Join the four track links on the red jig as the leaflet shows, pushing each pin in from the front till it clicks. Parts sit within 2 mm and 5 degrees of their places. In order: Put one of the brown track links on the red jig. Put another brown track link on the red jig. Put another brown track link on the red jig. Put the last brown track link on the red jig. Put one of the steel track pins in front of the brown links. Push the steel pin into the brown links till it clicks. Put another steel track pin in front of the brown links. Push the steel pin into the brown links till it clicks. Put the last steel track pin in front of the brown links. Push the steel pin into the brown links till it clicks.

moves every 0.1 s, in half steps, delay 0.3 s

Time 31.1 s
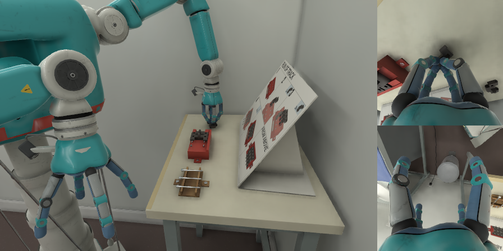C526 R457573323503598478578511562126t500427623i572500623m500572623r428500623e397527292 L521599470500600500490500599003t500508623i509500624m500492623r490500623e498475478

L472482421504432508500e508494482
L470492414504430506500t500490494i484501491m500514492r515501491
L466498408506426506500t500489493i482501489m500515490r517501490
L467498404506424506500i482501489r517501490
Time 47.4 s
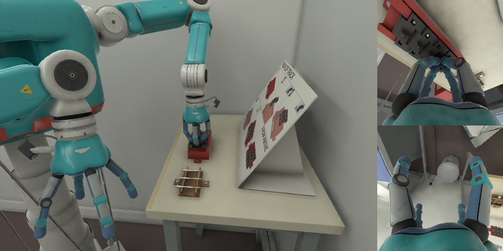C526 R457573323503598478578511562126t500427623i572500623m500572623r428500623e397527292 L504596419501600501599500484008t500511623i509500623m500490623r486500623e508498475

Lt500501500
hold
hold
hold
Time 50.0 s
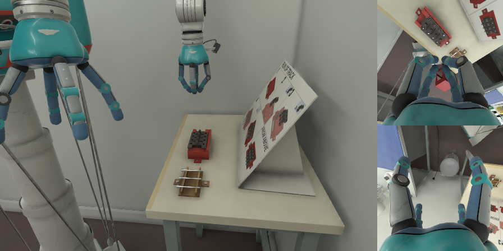C526 R457532323503598478578511562126t500427623i572500623m500572623r428500623e396488294 L504550418501600501599500484013t500513623i513500623m500487623r487500623e506452476

R500486500
hold
L499496502
hold
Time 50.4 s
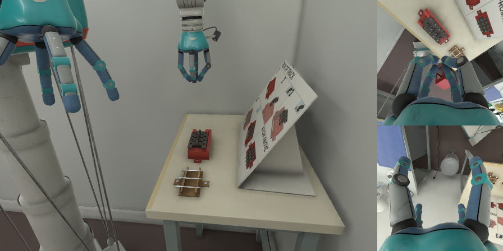C526 R457525323503598478578511562126t500427623i572500623m500572623r428500623e396483295 L504544418500600500599500484013t500513623i513500623m500487623r487500623e506447477

hold
L498496499500498500500t500501500i501500500m500499500r499500500
L497496495500486500500t500507500i506500500m500493500r494500500
L495498490500470500500
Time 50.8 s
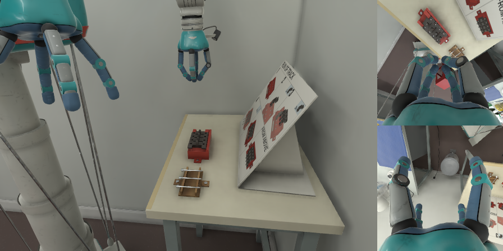C526 R457526323503598478578511562126t500427623i572500623m500572623r428500623e396483294 L504544419500600501599500484013t500513623i513500623m500487623r487500623e506447477

L492498480501446498500t500505500
L489498471501424498500i503500500
L487504464498412499500
L486516461498406499500
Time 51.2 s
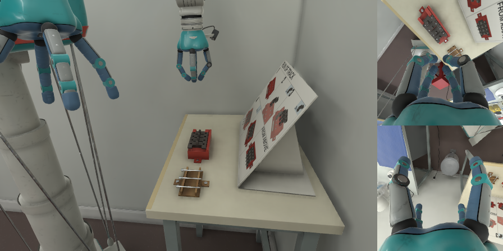C526 R457525323503598478578511562126t500427623i572500623m500572623r428500623e396483294 L503544417500600501600500501023t500519623i518500623m500482623r482500623e507450476

L486540459500404500500
L488564460500404500500
L488580460498404499500
L486588459498404499500
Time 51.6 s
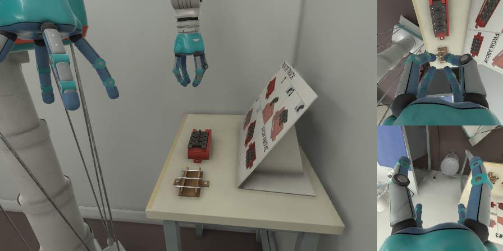C526 R457525323503598478578511562126t500427623i572500623m500572623r428500623e396483294 L500547409501600501578499563026t500520623i520500623m500480623r481500623e509466472

L484590461498404499500
L486590461498404499500
L488590462498406499500
L491588465499416497500
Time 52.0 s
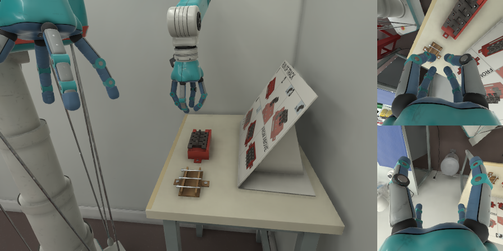C526 R457525323503598478578511562126t500427623i572500623m500572623r428500623e396483294 L497566400500600501517499599026t500520623i520500623m500480623r481500623e506491466

L491588476499436497500
L494582485498458499500
L497560495500480500500
L498536499
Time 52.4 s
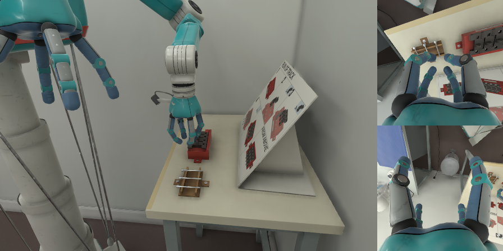C526 R457525323503598478578511562126t500427623i572500623m500572623r428500623e396483294 L495586392500600501453500588026t500520623i520500623m500480623r481500623e496510459

L500514500
hold
hold
hold
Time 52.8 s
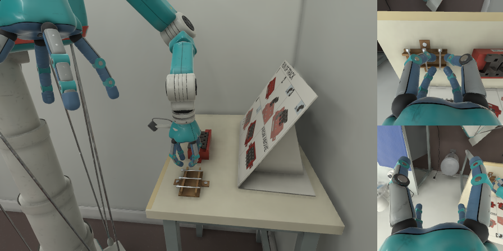C526 R457525323503598478578511562126t500427623i572500623m500572623r428500623e396483294 L494598391500600501441500581026t500520623i520500623m500480623r481500623e492515456

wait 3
L497512501
L497526501
L498528499
L500522500
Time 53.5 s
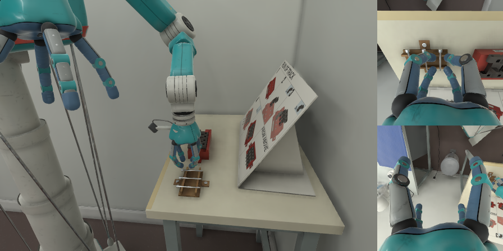C526 R457525323503598478578511562126t500427623i572500623m500572623r428500623e396483294 L494599391501600501442500581026t500520623i520500623m500480623r481500623e492515456

L499514502
L499506502
hold
hold
